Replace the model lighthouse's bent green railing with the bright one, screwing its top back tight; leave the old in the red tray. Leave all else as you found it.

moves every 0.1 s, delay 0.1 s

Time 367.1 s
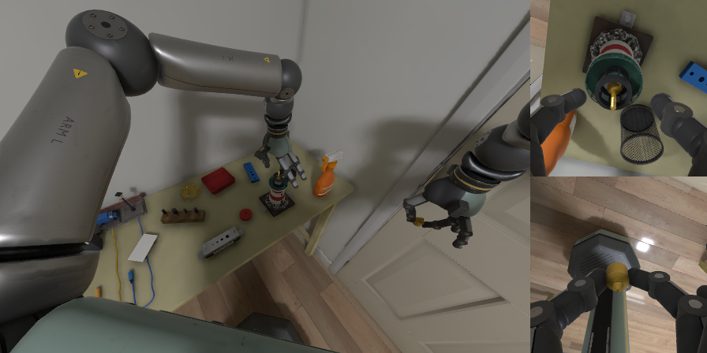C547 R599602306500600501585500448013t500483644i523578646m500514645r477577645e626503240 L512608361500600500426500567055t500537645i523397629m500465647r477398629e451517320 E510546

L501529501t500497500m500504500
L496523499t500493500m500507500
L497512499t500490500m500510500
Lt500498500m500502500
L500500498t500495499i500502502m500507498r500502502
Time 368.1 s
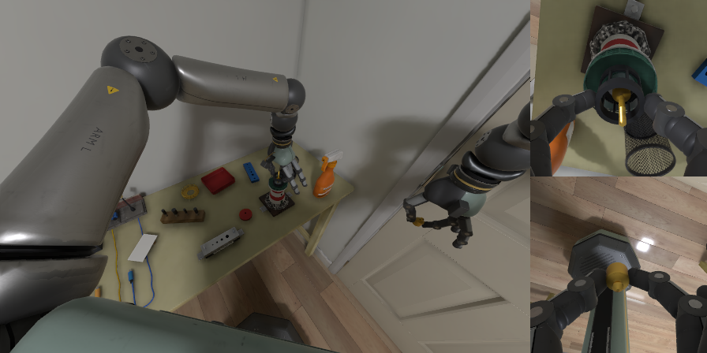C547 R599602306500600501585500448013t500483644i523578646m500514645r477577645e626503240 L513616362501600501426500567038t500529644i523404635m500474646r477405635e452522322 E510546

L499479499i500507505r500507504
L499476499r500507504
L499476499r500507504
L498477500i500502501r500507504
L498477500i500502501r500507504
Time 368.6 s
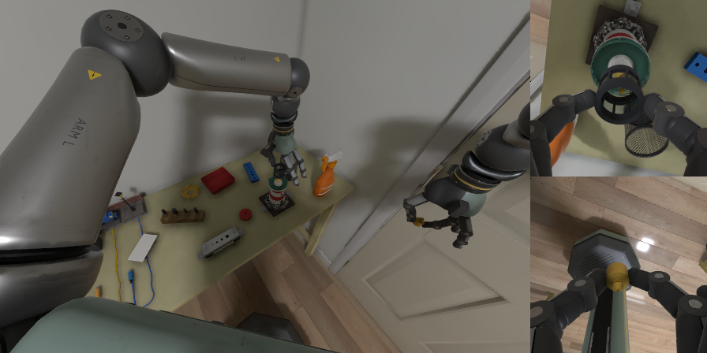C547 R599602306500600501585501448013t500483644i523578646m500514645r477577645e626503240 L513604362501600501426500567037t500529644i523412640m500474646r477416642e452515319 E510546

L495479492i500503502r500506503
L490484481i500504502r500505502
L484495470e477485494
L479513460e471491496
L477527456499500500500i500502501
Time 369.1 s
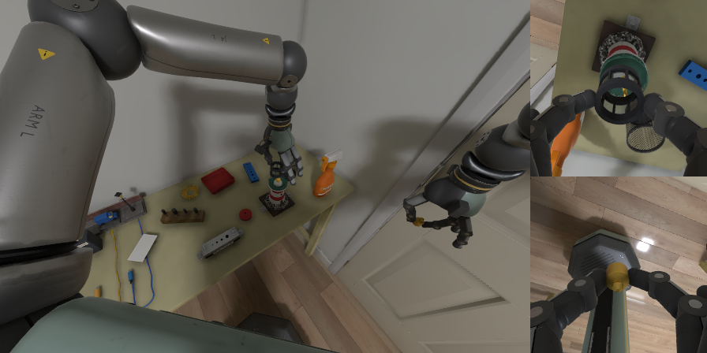C547 R599602306500600501585501448013t500483644i523578646m500514645r477577645e626503240 L507600350500600501426499567037t500529644i523417643m500474646r477423645e442509316 E510546

L479535459i500503501
L482540463
L484544468
L486548471i500503501
L488551476
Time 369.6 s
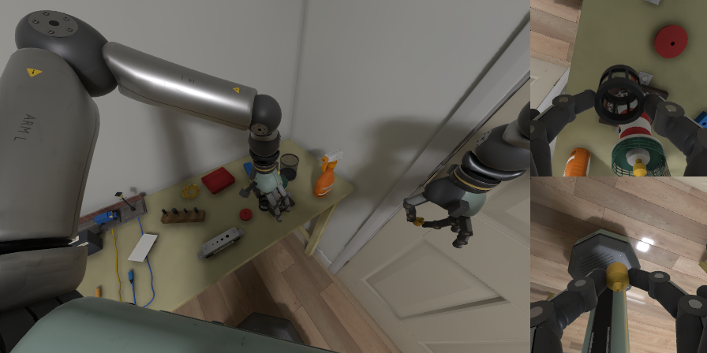C547 R599602306500600501585501448013t500483644i523578646m500514645r477577645e626503240 L498623332500600501426500567037t500529644i523420644m500474646r477423645e431520321 E510546

L491550483
L494547489
L496538494
L498526498
L499516499t500496499m500506498
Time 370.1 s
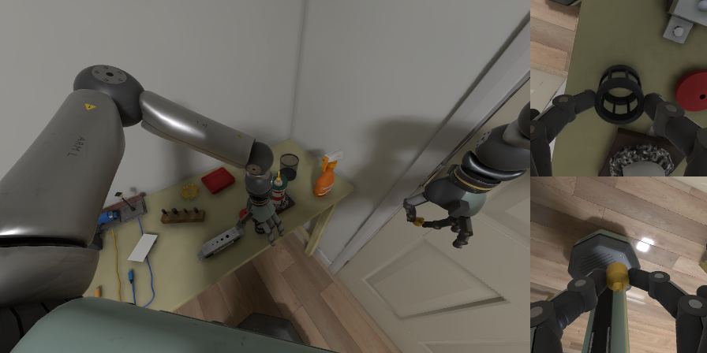C547 R599602306500600501585500448013t500483644i523578646m500514645r477577645e626503240 L496646327500600501426500567037t500529644i523422645m500474646r477423645e433534326 E510546

L499508499t500499500m500501500
L499504499t500501500m500499500
Lt500501500
Lt500501500m500499500
Lt500502500i500498499m500499500r500498499
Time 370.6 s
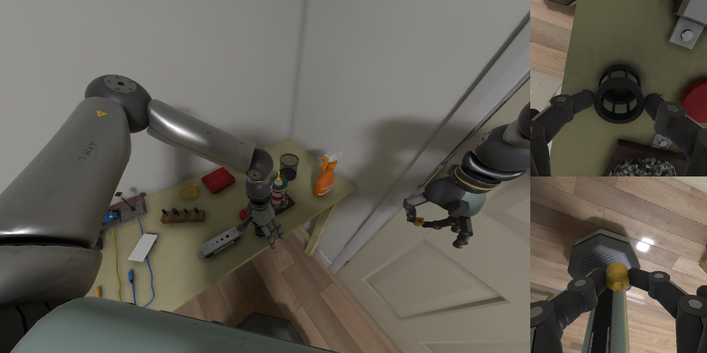C547 R599602306500600501585501448013t500483644i523578646m500514645r477577645e626503240 L496648327500600501426500567041t500531645i523422645m500472646r477423645e434537327 E510546

Lt500503500m500497500
Lm500498500
Li500490495m500497500r500490495
Li500484491r500487493
L499498499i500484490m500498500r500483490
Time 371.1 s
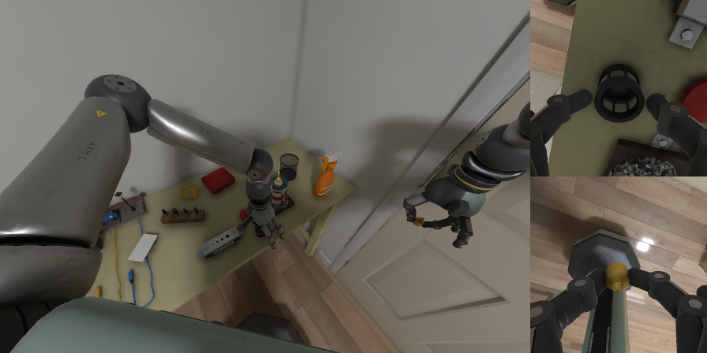C547 R599602306500600501585501448013t500483644i523578646m500514645r477577645e626503240 L496648327500600501426500567047t500533645i523412640m500469646r477414641e434536327 E510546

L499490499t500504500i500488491m500495500r500486490
L499480500t500507500i500492493m500492500r500490493e497486497
L500467502t500510500i500494495m500490500r500494495e496477494
L502457506t500512500m500489500e495473492
L506453514t500513500m500488500e498473491
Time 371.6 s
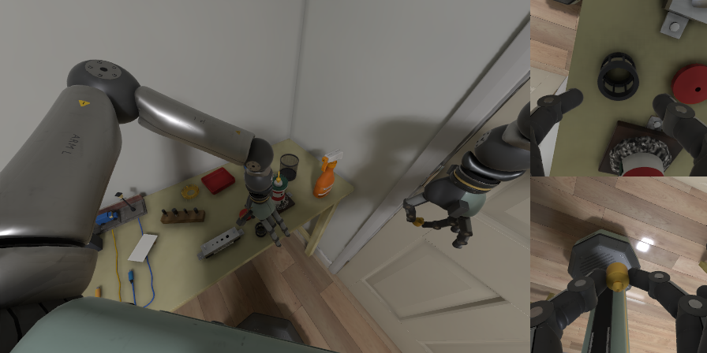C547 R599602306500600501585500448013t500483644i523578646m500514645r477577645e626503240 L496635329501600501426500567066t500542645i523398629m500459647r477398630e431528324 E510546

L510452522t500511500m500490500r500499499e504474491
L514454529e511477492
L516459534e518481494
L518464539e525485495
L520468542
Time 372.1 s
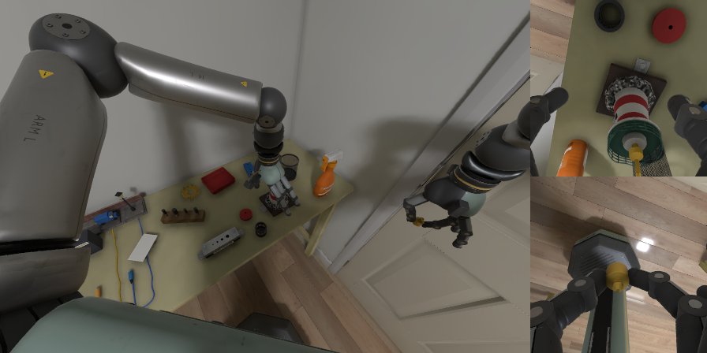C547 R599602306500600501585500448013t500483644i523578646m500514645r477577645e626503240 L504612345501600500426500567086t500552645i523398629m500449647r477398629e438516320 E510546

L520479543
L520491542501500500500
L513511528
L504529511
L498534500
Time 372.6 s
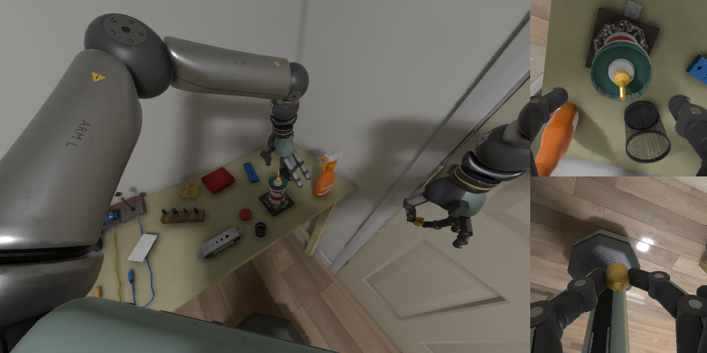C547 R599602306500600501585501448013t500483644i523578646m500514645r477577645e625503240 L513612362500600500426500567086t500553645i523398629m500449647r477398629e452520321 E510546

L497528498t500497500m500501500
L498519498t500493500m500505500
L499512499t500490500m500508500
L500506499t500490500m500510500e503502500
Lt500501500m500503500
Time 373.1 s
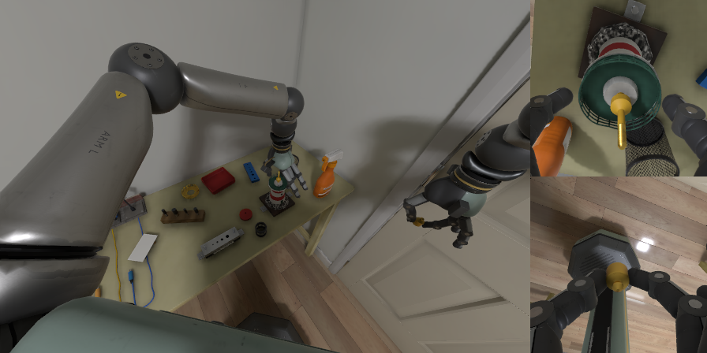C547 R599602306500600501585501448013t500483644i523578646m500514645r477577645e626503240 L513622362500600501426500567072t500546645i523398629m500456647r477398629e453525323 E510546

Lt500499500i500503503m500506500r500504503
Lt500495500i500506505m500510499r500506505
Li500506505m500510499r500506505
L498494499t500488499i500506505m500513498r500506505
L498487499i500506505r500506505
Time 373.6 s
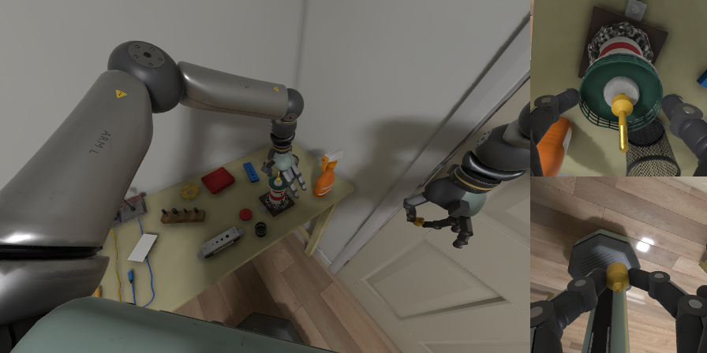C547 R599602306500600501585501448013t500483644i523578646m500514645r477577645e626503240 L513622362500600501426500567068t500546645i523404634m500460646r477404635e453524323 E510546

L498481499i500507505m500513499r500507505
L498478499t500500501i500497498m500496501r500496497
L499476499t500503501i500491493r500490492
L499478499
L499488499i500494495r500494495
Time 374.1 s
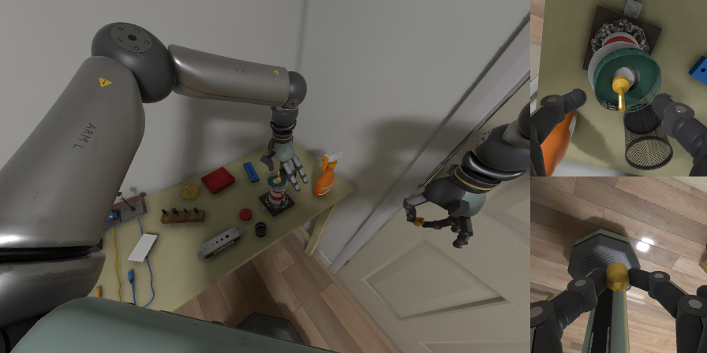C547 R599602306500600501585500448013t500483644i523578646m500514645r477577645e626503240 L513611362501600501426500567059t500539645i523400632m500463646r477400631e452518321 E510546

Rm500475486
hold
Lt500502500m500498500
L497499501497500498500t500505500m500495500
L496500502493500495500t500508500m500492500
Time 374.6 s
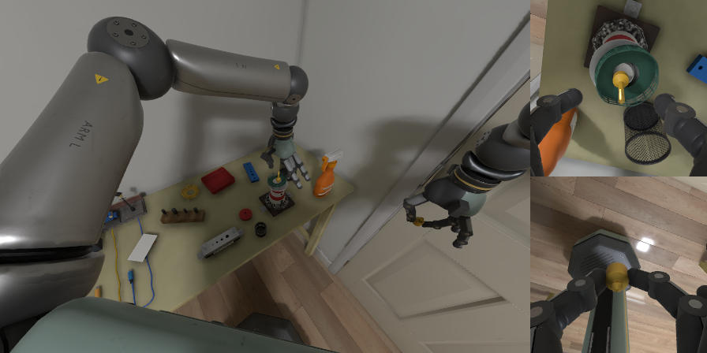C547 R599602306500600501585501448013t500482645i523578646m500513645r477577645e626503240 L513610362501600499426502567064t500541645i523398630m500460646r477397629e452518321 E510546

L495501503492500494500t500511500m500490500
L495503504492500494500t500510500m500491500
L495504504492500494500
L495504503492500494500
L496505502492500494500
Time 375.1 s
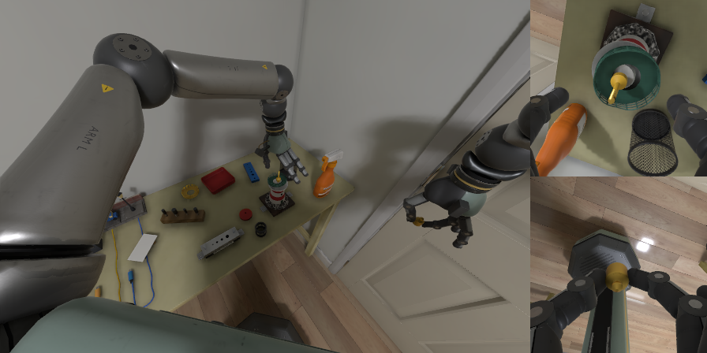C547 R599602306500600501585500448013t500482645i523578646m500513645r477577645e626503240 L511612364513598484427520566086t500552645i523398630m500449647r477397629e449523323 E510546

L496506502493500494500m500499500
L496508503495500496500
L496509502498500498500
L499510499499500499500
L500511496
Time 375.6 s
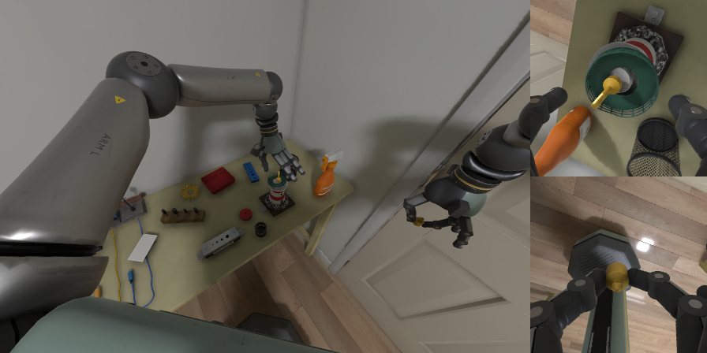C547 R599602306500600501585500448013t500482645i523578646m500513645r477577645e626503240 L510616366519595476429530564087t500553645i523398630m500448647r477397629e449529325 E510546

L501510495
L501508496t500498500m500502500
L500507497t500494500m500505500
L499505498t500491500m500509500
Lt500490500m500510500
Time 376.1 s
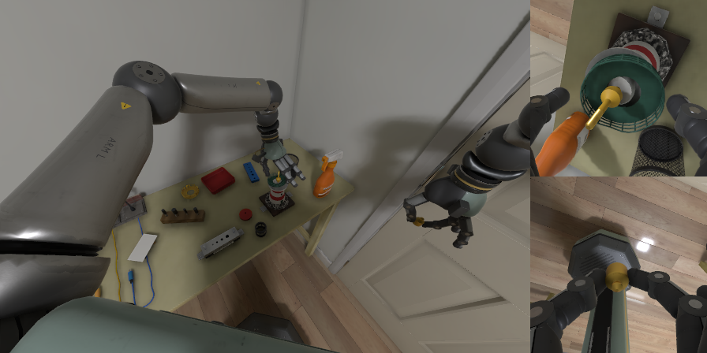C547 R599602306500600501585501448013t500482645i523578646m500513645r477577645e626503240 L511621365519595475429530564081t500550645i523398630m500451647r477397629e449531325 E510546

Lt500492500m500505500
Lm500505500
Lt500504500m500505500
Lt500497500i500503502m500514499r500503503
Lt500495499i500505504m500514498r500506505
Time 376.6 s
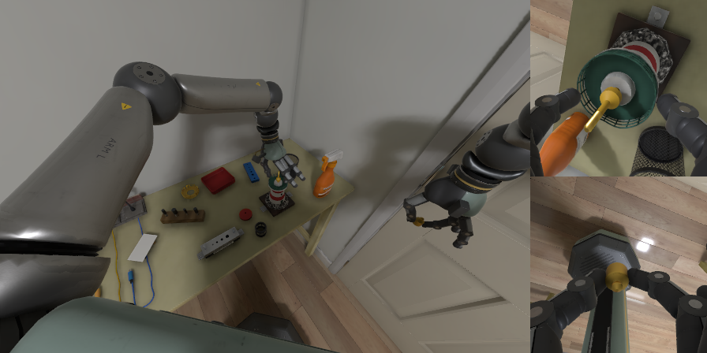C547 R599602306500600501585501448013t500482645i523578646m500513645r477577645e626503240 L511621365519595475429530564065t500544645i523398630m500461647r477397629e449532326 E510546

L499499498501500500500t500500499i500499499m500495500r500500499
L499498498503500502500t500506500m500485501
L499496497506500504500t500510500m500482501
L501496496509500506500t500511500m500486500
L501497495510499507500i500499499r500499500
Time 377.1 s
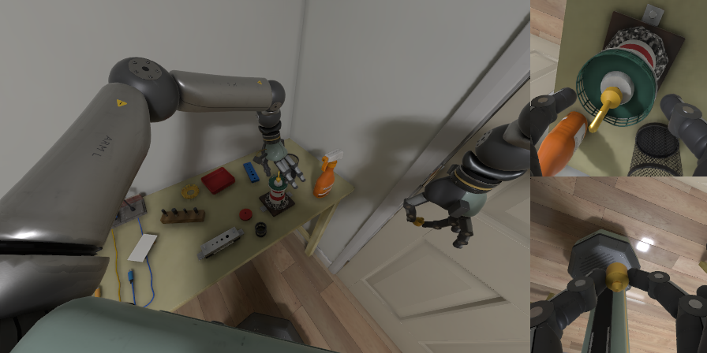C547 R599602306500600501585500448013t500482645i523578646m500513645r477577645e626503240 L511620364513598483428521566079t500549645i523398630m500452647r477398629e449529325 E510546

L501498495509500507500r500500501
L501499495509500507500r500500501
L502502495508500506500
L502503495507500505500t500496500m500501500
L500505496504500503500t500492500m500505500
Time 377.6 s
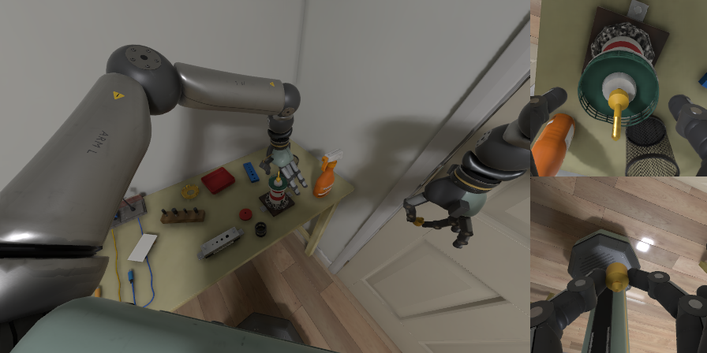C547 R599602306500600501585501448013t500482645i523578646m500513645r477577645e626503240 L512621362501600499426502567087t500552645i523397629m500448647r477399630e452525323 E510546

L499506497t500489500m500508500
L499505498t500490500m500511500
Lt500503500m500502500
Lt500501500i500503502m500504500r500500499
Lt500496500i500506505m500509499r500503503
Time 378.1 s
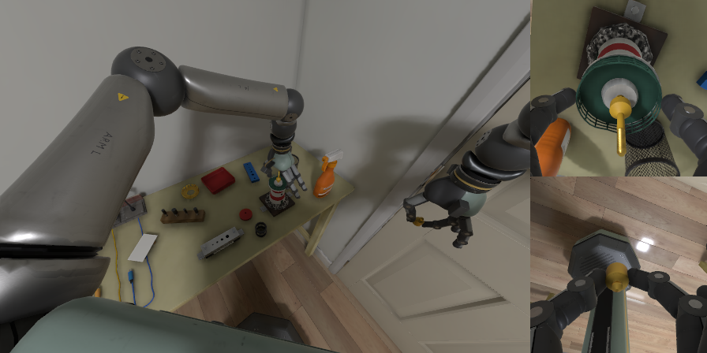C547 R599602306500600501585500448013t500482645i523578646m500513645r477577645e626503240 L513623362500600500426500567074t500548645i523398630m500457647r477400631e453526323 E510546

Lt500493500i500506505m500512499r500506505
Lt500490500i500506505m500515499r500507505
L498496499t500486499i500506505m500514498r500507505
L498490499i500507505r500506504
L499483499i500507504m500514498r500507504
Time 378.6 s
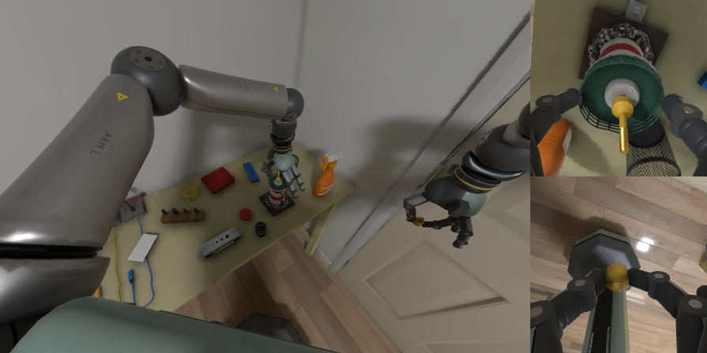C547 R599602306500600501585500448013t500482645i523578646m500513645r477577645e626503240 L513621362500600500426500567068t500546645i523407637m500460646r477409638e452525323 E510546

L499478499i500507504r500506504
L498476499i500507504m500516498r500506503e503486494
L499476499i500507504r500505502
L499476499i500507504
L499476499r500504502
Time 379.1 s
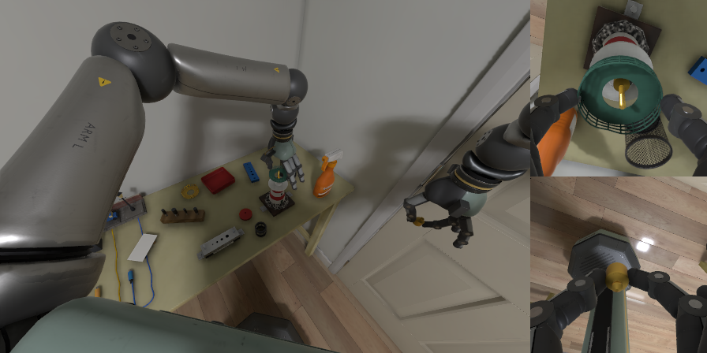C547 R599602306500600501585501448013t500482645i523578646m500513645r477577645e626503240 L513610362501600500426500567068t500546645i523417643m500460646r477418643e452519321 E510546

L492477502500498500500
L480478507500495500500i500502501r500504502
L465483514500492500500
L452493519500489500500
L444503522500488500500
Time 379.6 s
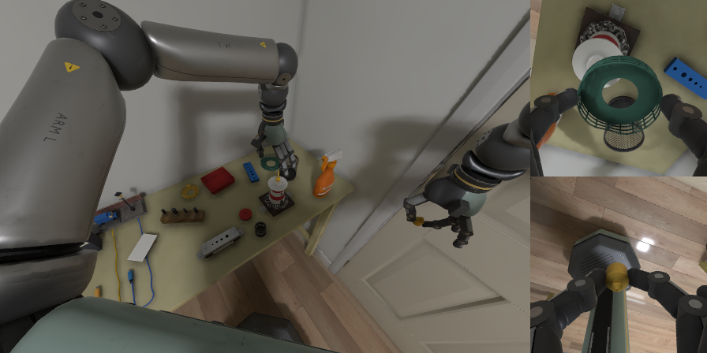C547 R599602306500600501585501448013t500482645i523578646m500513645r477577645e626503240 L500600368501600500419500558068t500545645i523421645m500459647r477422645e443514319 E510546

L442511524500488500500e471507503
L443516523500488501500
L445519522500487501500
L447523521500487500500
L448527521501488500500
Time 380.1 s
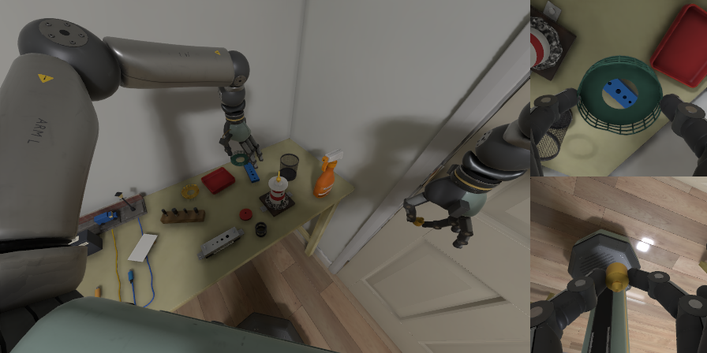C547 R599602306500600501585501448013t500482645i523578646m500513645r477577645e626503240 L473608379500600500408500540068t500545645i523422645m500459647r477422645e431518320 E510546

L450532519501488500500
L455537518501488500500
L461541515500488500500
L469544512500489501500
L479540507501491501500
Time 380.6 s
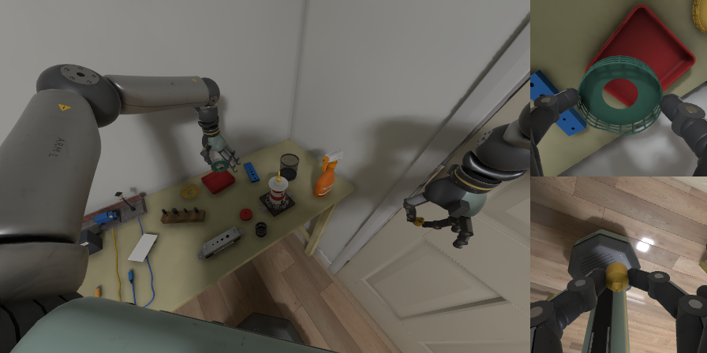C547 R599602306500600501585500448013t500482645i523578646m500513645r477577645e626503240 L448630390500600499401500516068t500545645i523422645m500459647r477422645e422535324 E510546

Rm500476488 L489532503501493500500
L496519500501496500500
L499508498501498500500
L500501498
hold
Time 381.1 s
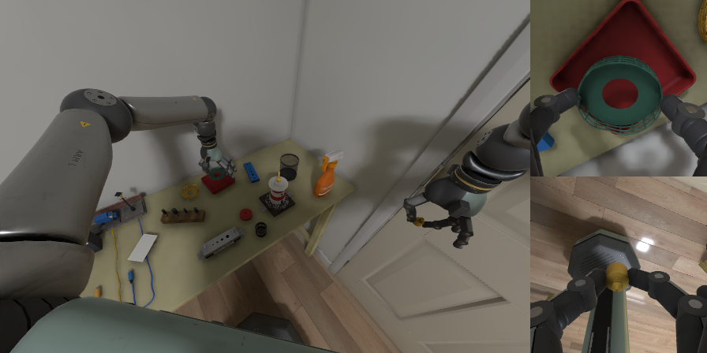C547 R599602306500600501585500448013t500483645i523578646m500513645r477577645e626503239 L445641391500600500400500509068t500545645i523422645m500459647r477422645e420542325 E510546

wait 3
L500499499
hold
hold
L500499498
hold
L500499499
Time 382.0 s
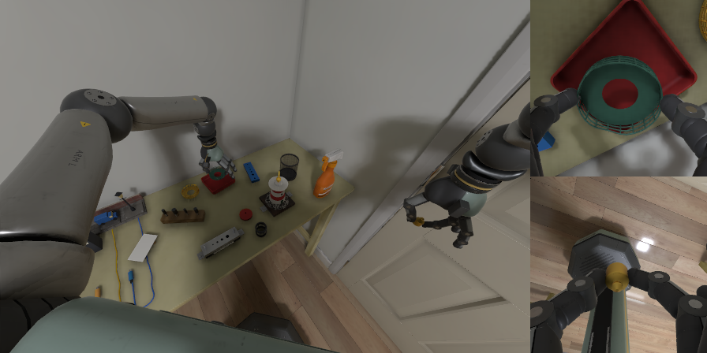C547 R599602306500600501585500448013t500483645i523578646m500513645r477577645e626503240 L445641391500600501400500509068t500545645i523422645m500459647r477422645e421542325 E510546

L501505502e508512503
L503513505e514520505
L502521503e513523505
L501525501t500491500m500513499e511519504
L500522498t500497500m500505500e507515503
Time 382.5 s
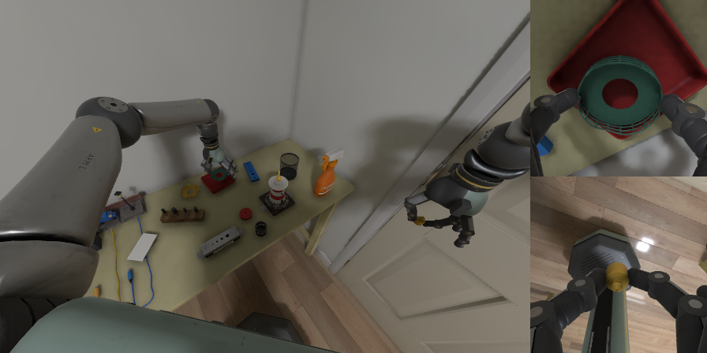C547 R599602306500600501585500448013t500483645i523578646m500513645r477577645e626503240 L446648393500600500400500509068t500545645i523422645m500459647r477422645e424550327 E510546

L499512498t500501500m500499500
L499503499
Lt500501500
Lt500501500m500499500
Lt500501500
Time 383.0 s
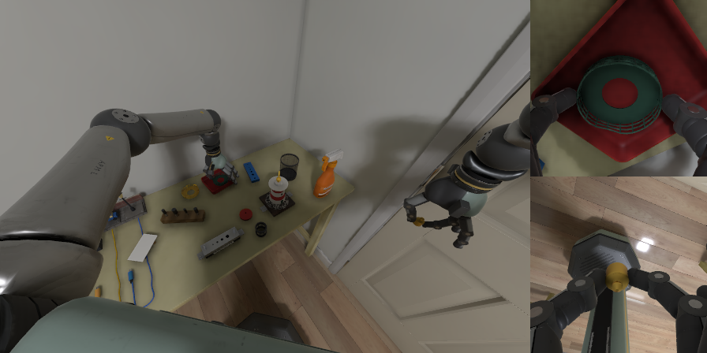C547 R599602306500600501585500448013t500483645i523578646m500513645r477577645e626503240 L446652394500600501400500509072t500547645i523422645m500457647r477422645e425552327 E510546

hold
hold
L499498498
L499497498
L499493499
L500488499t500502500i500494497m500499500r500494497
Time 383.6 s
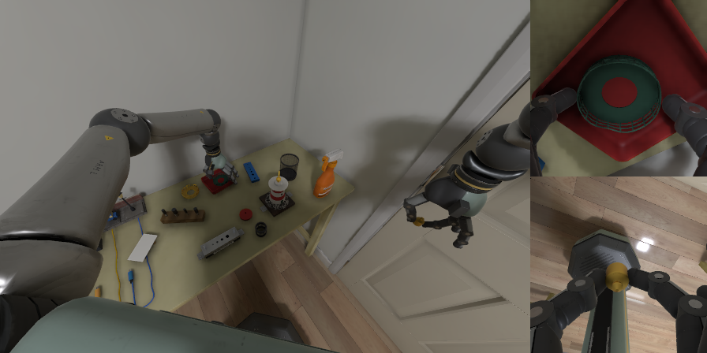C547 R599602306500600501585500448013t500483645i523578646m500513645r477577645e626503239 L446652393500600500400500509073t500547645i523422645m500457647r477422645e424551327 E510546

L500481499t500504500i500487493m500496500r500487493
L495477495500503500500t500506500i500483490m500492500r500486492
L480475484500512500500t500506500i500485489r500487491
L466477474500521500500i500489492r500488491
L456486467499524500500t500502500i500493494
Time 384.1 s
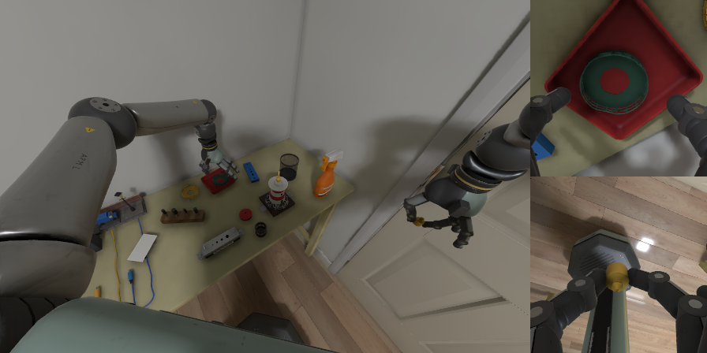C547 R599602306500600501585501448013t500483645i523578646m500513645r477577645e626503239 L441641389500600501402500521086t500554645i523404635m500450647r477407636e411541322 E510546

L454496465499525500500t500499500i500493494e452496477
L456503467499524500500t500498500i500496496r500496497e457501477
L464508473499520500500i500498498e467505480
L476512481499515500500e479509487
L487512488499510500500e490509494
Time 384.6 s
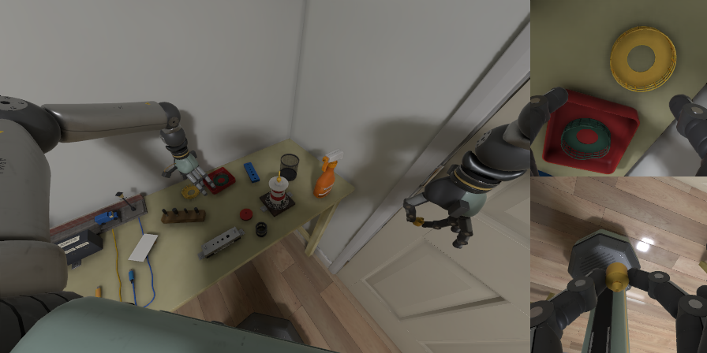C547 R599602306500600501585500448013t500483645i523578646m500513645r477577645e627503240 L420642374500600501420500560087t500553645i523398630m500449647r477398629e391542311 E510546

L496505495500505500500e499505500
L499501498
hold
hold
L497503503
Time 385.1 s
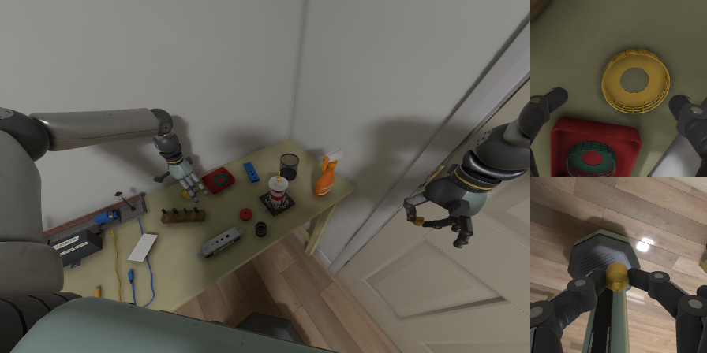C547 R599602306500600501585500448013t500483645i523578646m500513645r477577645e626503240 L417644372500600500424500565087t500553645i523398629m500449647r477398629e389543310 E510546

L494508506
L494515506
L496519505t500499500m500501500
L498517503t500495500m500505500
L499511500t500492500m500508500
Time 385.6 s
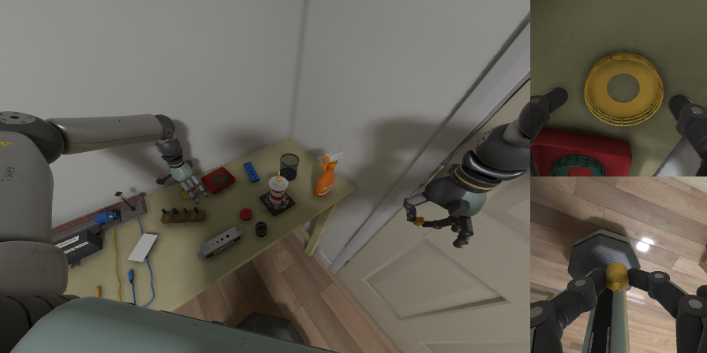C547 R599602306500600501585500448013t500482645i523578646m500513645r477577645e626503240 L415652375500600500424500565084t500552645i523398629m500450647r477398629e392547312 E510546

L500505499t500489500m500511500
Lt500491500m500505500
Lm500505500
Lt500504500m500505500
L500498498t500501500i500504504m500511499r500504504
